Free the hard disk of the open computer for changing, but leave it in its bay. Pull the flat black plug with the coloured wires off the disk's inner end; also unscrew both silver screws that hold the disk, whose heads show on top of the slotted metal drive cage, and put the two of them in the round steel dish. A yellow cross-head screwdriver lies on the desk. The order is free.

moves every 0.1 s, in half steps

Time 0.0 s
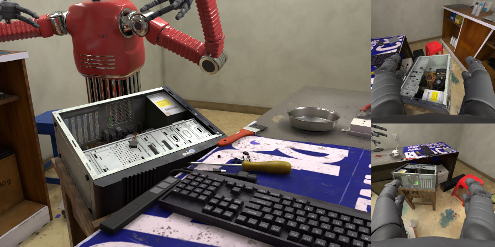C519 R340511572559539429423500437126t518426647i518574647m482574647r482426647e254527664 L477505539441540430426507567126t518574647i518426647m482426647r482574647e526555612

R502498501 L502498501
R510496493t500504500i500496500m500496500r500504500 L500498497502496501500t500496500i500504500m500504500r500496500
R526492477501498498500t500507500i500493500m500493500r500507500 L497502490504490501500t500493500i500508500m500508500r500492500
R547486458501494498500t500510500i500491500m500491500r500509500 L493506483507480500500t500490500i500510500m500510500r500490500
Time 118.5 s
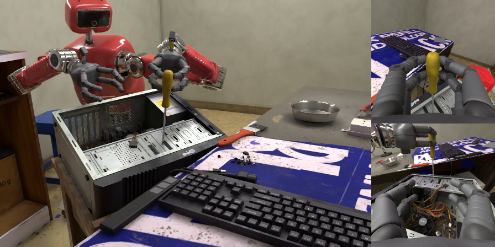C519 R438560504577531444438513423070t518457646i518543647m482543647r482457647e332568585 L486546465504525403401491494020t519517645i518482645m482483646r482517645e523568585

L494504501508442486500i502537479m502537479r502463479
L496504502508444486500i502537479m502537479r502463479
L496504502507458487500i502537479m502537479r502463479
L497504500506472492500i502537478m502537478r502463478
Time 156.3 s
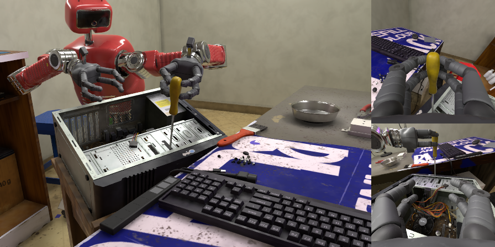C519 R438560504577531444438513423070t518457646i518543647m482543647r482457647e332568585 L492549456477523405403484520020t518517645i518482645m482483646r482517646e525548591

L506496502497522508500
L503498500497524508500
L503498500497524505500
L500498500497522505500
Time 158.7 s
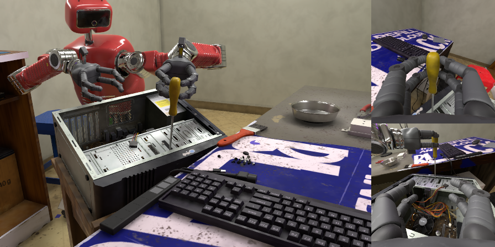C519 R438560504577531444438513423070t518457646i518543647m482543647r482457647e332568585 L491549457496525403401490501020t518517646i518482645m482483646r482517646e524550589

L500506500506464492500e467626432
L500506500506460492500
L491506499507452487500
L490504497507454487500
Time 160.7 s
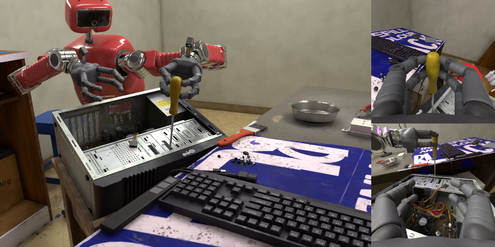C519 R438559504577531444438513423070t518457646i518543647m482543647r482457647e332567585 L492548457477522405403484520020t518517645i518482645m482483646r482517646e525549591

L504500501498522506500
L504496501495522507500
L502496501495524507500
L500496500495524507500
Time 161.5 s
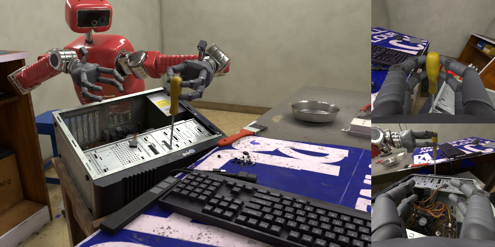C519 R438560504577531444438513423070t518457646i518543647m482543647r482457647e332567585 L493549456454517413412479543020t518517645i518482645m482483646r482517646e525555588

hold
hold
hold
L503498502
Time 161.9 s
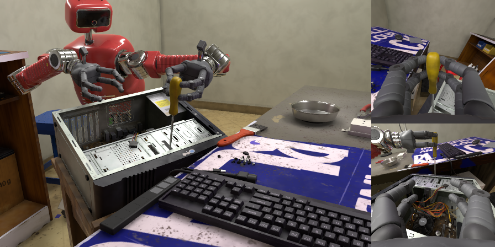C519 R438560504577531444438513423070t518457646i518543647m482543647r482457647e332567585 L492549456454517413412479543020t518517645i518482645m482483646r482517646e525555588

L502500504
L502502504
L499504504501496498500
L498504503502490497500
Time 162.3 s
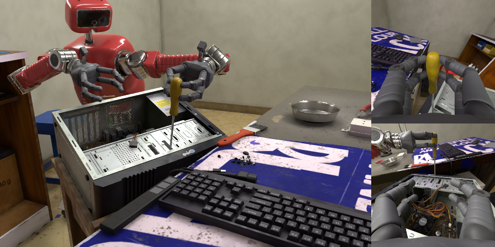C519 R438559504577531444438513423070t518457646i518543647m482543647r482457647e332567585 L493549457454517413412479543020t518517645i518482645m482483646r482517646e525554589

L498506503503484495500
L498506503503482495500
L498506503503480495500
L496506502505480493500
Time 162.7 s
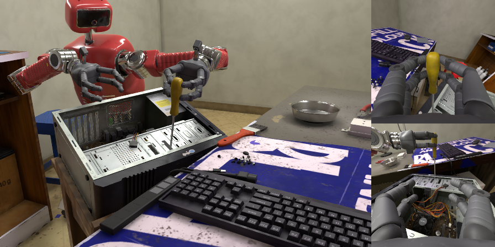C519 R438560504577531444438513423070t518457646i518543647m482543647r482457647e332567585 L493549457466519408407481530020t518517645i518482645m482484646r482517646e526549592

L495504504505480493500e494450508
L492504504505482493500
L493506503505480493500e492462501
L492506501505480493500e496492495
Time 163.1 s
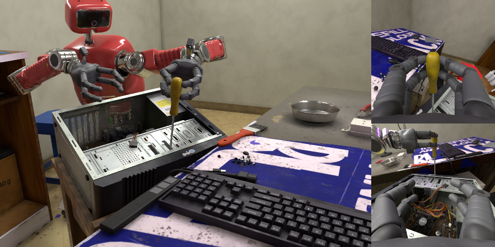C519 R438559504577531444438513423070t518457646i518543647m482543647r482457647e332568585 L492549457480522405403485517020t518517645i518482645m482483646r482517646e524540593

L494506501505476493500
L496506499505474493500e500536480
L497506500505474493500
L498504503505474493500e493526475
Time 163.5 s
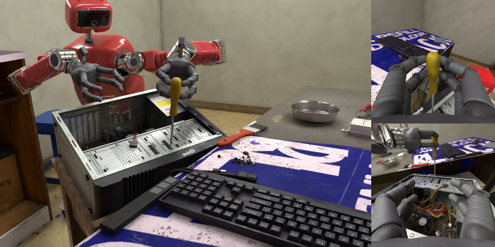C519 R438559504577531444438513423070t518457646i518543647m482543647r482457647e332567585 L492549457497525403401490500020t518517645i518482645m482483646r482517646e524545590

L500506503505472493500e489508475
L499506502505470493500
L496504502506466492500e466416476
L494504501505460489500
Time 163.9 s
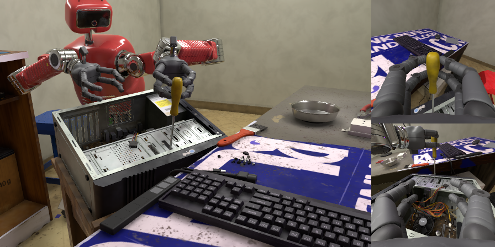C519 R438559504577531444438513423070t518457646i518543647m482543647r482457647e332568585 L492549457519527406402495479020t518517645i518482645m482484646r482517646e520540585

L490504500505460489500
L494502498506468492500
L498500499503480495500
L500496500
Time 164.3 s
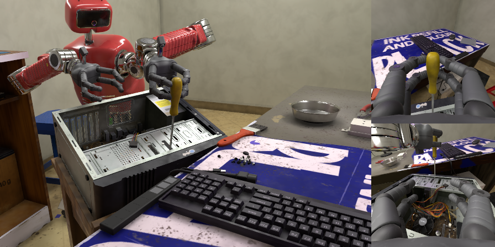C519 R438560504577531444438513423070t518457646i518543647m482543647r482457647e332568585 L492549457541528413409501458020t518517645i518482645m482483646r482517646e510525578

L502492501500502500500
L506492502498522506500
L508492503496538512500
L510496503495546514500e567614541
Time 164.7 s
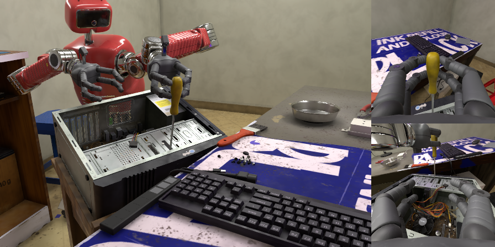C519 R438559504577531444438513423070t518457646i518543647m482543647r482457647e332567585 L492549457528528408405497470020t518517645i518482645m482483646r482517646e516532582

L506494502495544511500e551640522
L504496501493538510500
L502496501494532508500e505656486
L500496500495528507500
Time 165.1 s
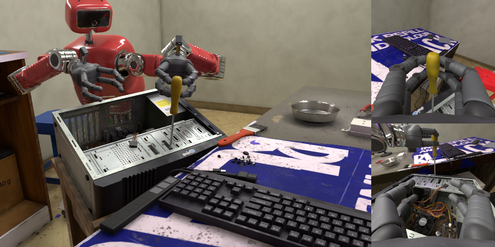C519 R438559504577531444438513423070t518457646i518543647m482543647r482457647e332568585 L492548457500526403401489497020t518517645i518482645m482483646r482517646e523561584

L504500501495526507500
L506496502495526507500
L506498502495528507500
L507498500495530507500e493526495
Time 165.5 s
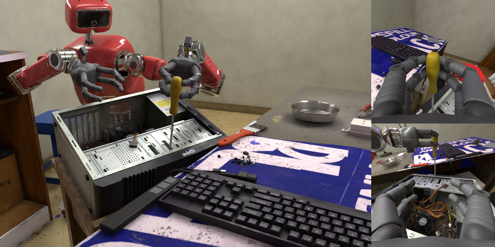C519 R438559504577531444438513423070t518457646i518543647m482543647r482457647e332568585 L492548456480523405403485517020t518517645i518482645m482483646r482517646e521573583

L507498500496536509500e481540482
L507496500495542511500
L502498501494534508500
L500498503495516504500
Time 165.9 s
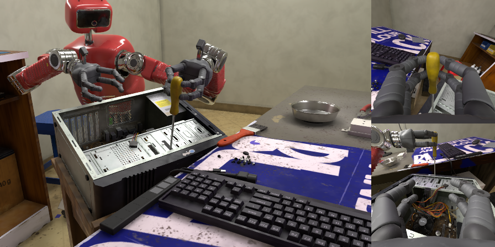C519 R438560504577531444438513423070t518457646i518543647m482543647r482457647e332568585 L493549456455518412411479541020t518517645i518482645m482483646r482517646e518579579

hold
hold
hold
L499500504
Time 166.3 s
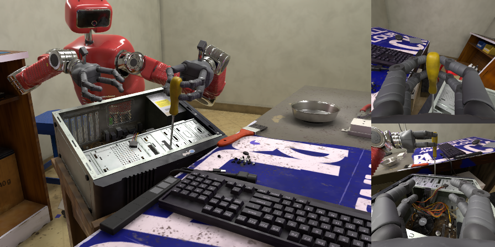C519 R438560504577531444438513423070t518457646i518543647m482543647r482457647e332568585 L493549457454516413412479543020t518517645i518482645m482483646r482517646e517580579

L499504504
L499504504501496498500
L498504503502488497500
L495506504506474492500
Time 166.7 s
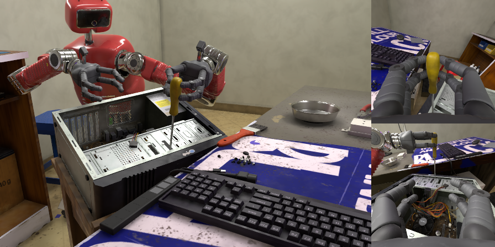C519 R438559504577531444438513423070t518457646i518543647m482543647r482457647e332568585 L492549457457517411410480540020t518517645i518482645m482483646r482517646e518580580

L493506503508460489500
L490504503509454487500
L492504501505460489500
L494506501504466491500e501480496
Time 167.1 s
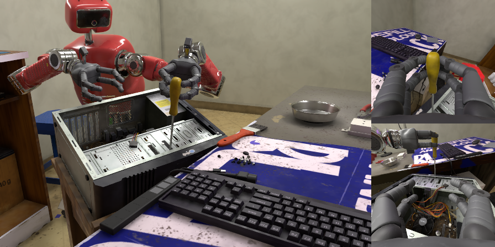C519 R438560504577531444438513423070t518457646i518543647m482543647r482457647e332568585 L492549457485523404402487512020t518517645i518482645m482483646r482517646e521574583

L496506502506468492500e495484487
L496506502507468493500e491486481
L496506502505470493500e484500474
L497506500506468492500e469528458
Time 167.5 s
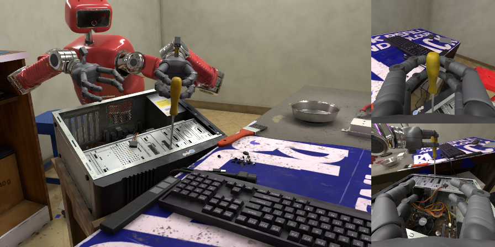C519 R438560504577531444438513423070t518457646i518543647m482543647r482457647e332568585 L492549457507526404401492491020t518517645i518482645m482483646r482517646e520571580

L496506499507462490500
L491506499508458489500
L488504499505462489500
L491502499506470492500e460500456
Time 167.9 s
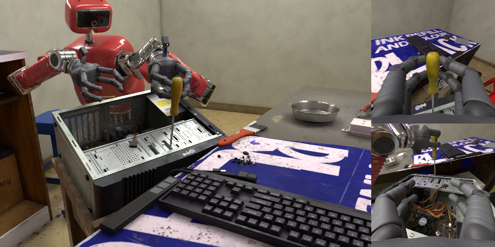C519 R438559504577531444438513423070t518457646i518543647m482543647r482457647e332568585 L492549457534527410406499465020t518517645i518482645m482483646r482517646e509578567

L497498498503482495500e484484478
L500494500501490498500
L504494501499508502500
L509492501496532509500
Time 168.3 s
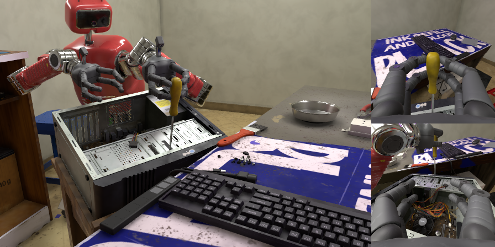C519 R438560504577531444438513423070t518457646i518543647m482543647r482457647e332568585 L491549456540528413409501459020t518517646i518482645m482483646r482517646e508576565

L514492505493550513500
L509492504492552514500
L502492504495542511500
L500494503496532509500
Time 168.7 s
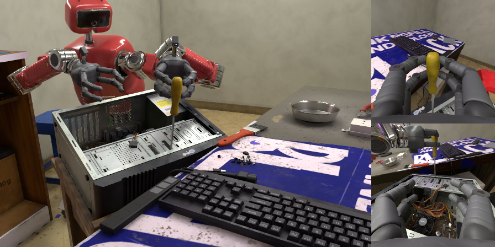C519 R438559504577531444438513423070t518457646i518543647m482543647r482457647e332568585 L492549456508526404401492490020t518517645i518482645m482483646r482517646e522563582

L500494503497526508500
L503496502498524506500e512448531
L506496502498524506500
L506496502497524508500
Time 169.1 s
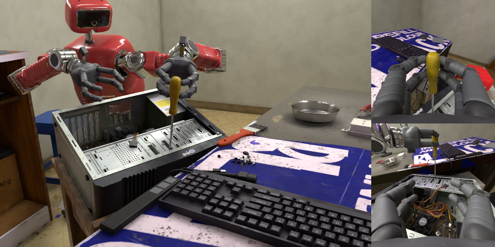C519 R438559504577531444438513423070t518457646i518543647m482543647r482457647e332567585 L492548456490524404401488508020t518517645i518482645m482483646r482517646e525551589

L506498502498524506500e504482515
L504498501498524506500
L504496501497522508500
L506496502497522508500
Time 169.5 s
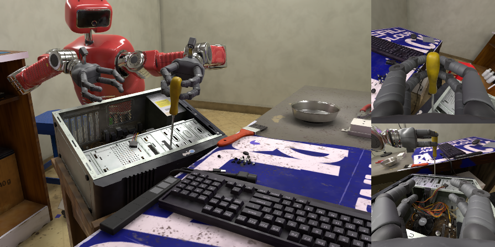C519 R438560504577531444438513423070t518457646i518543647m482543647r482457647e332568585 L492548456473522406404483524020t518517645i518482645m482483646r482517646e525549591

L504498501497524505500
L503498500495526507500
L500496500495524507500
L500496503497516505500
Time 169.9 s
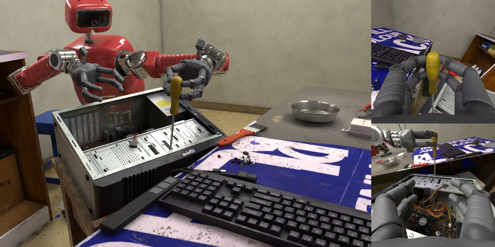C519 R438560504577531444438513423070t518457646i518543647m482543647r482457647e332568585 L493548456456517412411480540020t518517645i518482645m482483646r482517646e525555589

L500498503499508502500
hold
L499498502
hold
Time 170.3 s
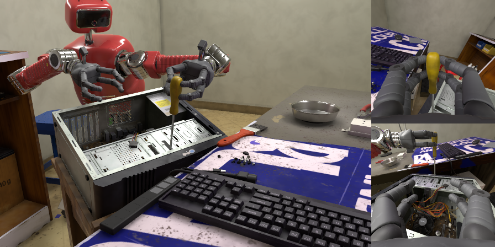C519 R438560504577531444438513423070t518457646i518543647m482543647r482457647e332568585 L493549457453517413412479543020t518517645i518482645m482483646r482517646e525556588

hold
L499500504
L499504504
L499506504501494498500
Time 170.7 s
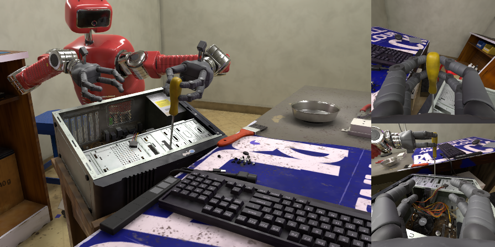C519 R438560504577531444438513423070t518457646i518543647m482543647r482457647e332568585 L492549457453517413412479543020t518517646i518482645m482483646r482517646e525555589

L498504503502490497500
L498506503503484495500
L499506502503482495500
L498506503505480493500
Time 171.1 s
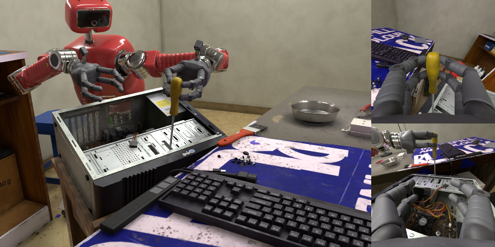C519 R438559504577531444438513423070t518457646i518543647m482543647r482457647e332568585 L493549457463518409408481534020t518517645i518482645m482484646r482517646e526551591

L496506502505480493500e499460512
L495504504505480493500
L493506503505482493500e494460505
L490506503505480493500
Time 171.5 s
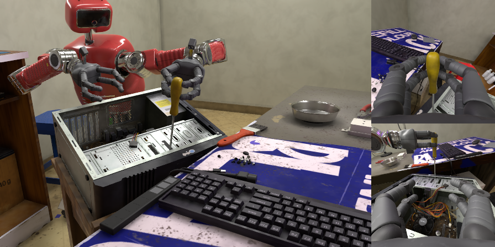C519 R438560504577531444438513423070t518457646i518543647m482543647r482457647e332568585 L492549457477522405403484520020t518517645i518482645m482484646r482517646e525543593

L493506503505478493500
L496506502505474493500
L496506499505472493500
L496506499505472493500
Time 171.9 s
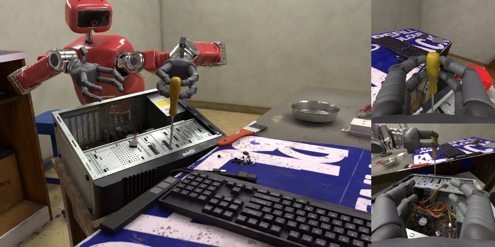C519 R438559504577531444438513423070t518457646i518543647m482543647r482457647e332568585 L492549457494524403401489503020t518517646i518482645m482483646r482517646e525548590

L497506500505472493500e484604450
L502506501505470493500
L498506499506464492500
L493506500507458490500
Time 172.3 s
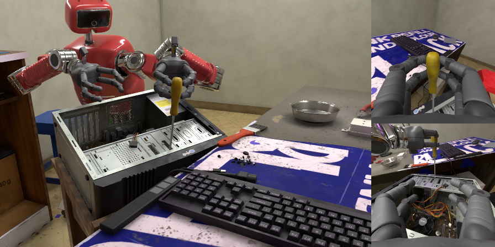C519 R438560504576531444438513423070t518457646i518543647m482543647r482457647e332568585 L492549457516527405402494482020t518517645i518482645m482484646r482517646e519570578

L490504500507456487500
L493504500505464489500e446526444
L496500499505474493500e464502462
L498496499502486497500
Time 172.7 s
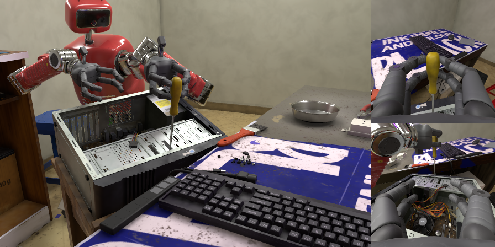C519 R438559504577531444438513423070t518457646i518543647m482543647r482457647e332567585 L492549457539528412409501459020t518517645i518482645m482484646r482517646e508576566

L501494498500498500500
L506492502498520506500
L509492504495542511500
L511492505492554514500t501474487i499537479m499538478r499463479
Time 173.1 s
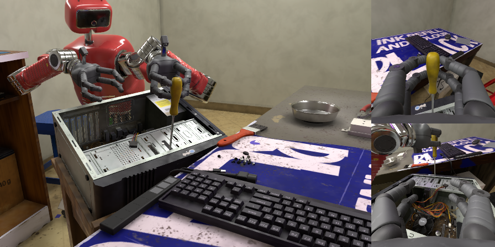C519 R438560504577531444438513423070t518457646i518543647m482543647r482457647e332568585 L492549456528528408404498470020t518517645i518482645m482483646r482517646e513573571

L507494505493546513500
L503492502496536509500
L502494501497528508500
L503496502497526508500e518438540
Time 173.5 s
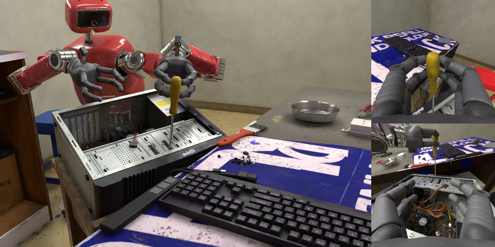C519 R438560504577531444438513423070t518457646i518543647m482543647r482457647e332568585 L492549456500526403400491497020t519517645i518482645m482484646r482517646e523557585

L505496503497524508500
L505496503497524508500
L504498501498524506500
L504496501498524506500
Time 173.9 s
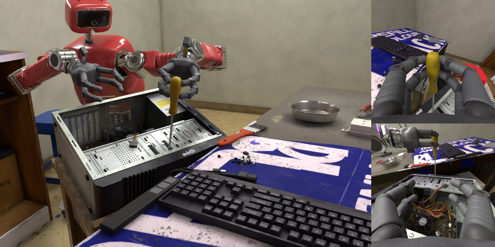C519 R438560504577531444438513423070t518457646i518543647m482543647r482457647e332568585 L492549457485524404402486512020t519517645i518482645m482484646r482517646e525549591

L506498502498524506500
L506496502497524508500
L506494502495524507500
L503498500495524507500
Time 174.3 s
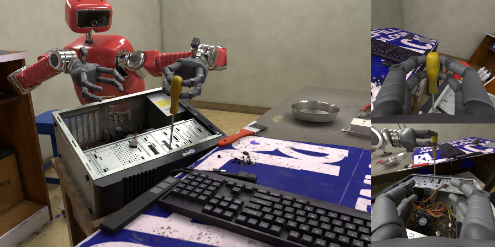C519 R438560504577531444438513423070t518457646i518543647m482543647r482457647e332568585 L493548457468521407406482528020t519517645i518482645m482484646r482517646e525551591

L501498498495524507500
L500496500497520505500
L498496503498512503500
L499498504
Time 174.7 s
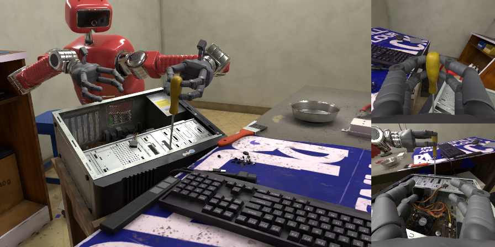C519 R438560504577531444438513423070t518457646i518543647m482543647r482457647e332567585 L493548456454517413412479543020t519517645i518482645m482484646r482517646e525555588

hold
hold
hold
L499500502
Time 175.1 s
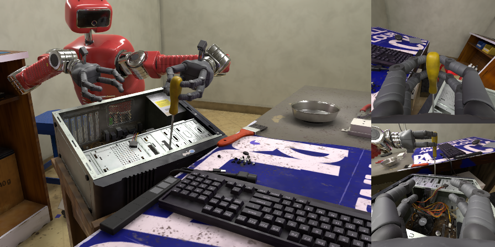C519 R438560504577531444438513423070t518457646i518543647m482543647r482457647e332567585 L493549457453516413412479543020t519517645i518482645m482484646r482517646e525555588

L498504503
L499506504501494498500
L499508504502490497500
L498508503503484495500
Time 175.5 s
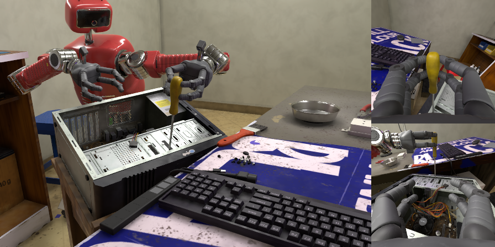C519 R438559504577531444438513423070t518457646i518543647m482543647r482457647e332567585 L493549457457517411411480540020t520517645i518482645m482484646r482517646e525554590

L497508500506482495500
L496508502506480495500
L496508502505480493500e499460512
L493508503505480493500e496456509
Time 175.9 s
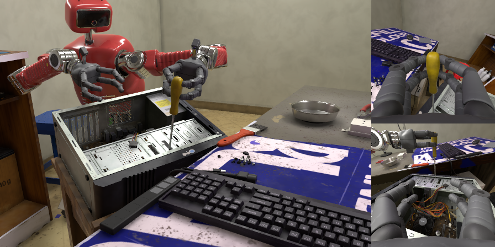C519 R438559504577531444438513423070t518457646i518543647m482543647r482457647e332568585 L493549457470520407405482527020t520517645i518482645m482484646r482517646e526547592

L490508503505480493500e495466504
L490508503505480493500e496482499
L493510503505476493500
L497510500506472492500
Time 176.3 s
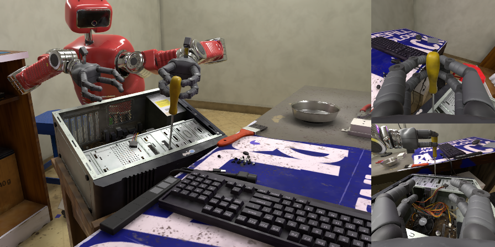C519 R438559504577531444438513423070t518457646i518543647m482543647r482457647e332568585 L492549457485523404402487512020t520517645i518482645m482484646r482517646e525544592

L496508499506468492500
L496508499506466492500
L497508500506466492500e471624435
L500510500506462492500e450620422
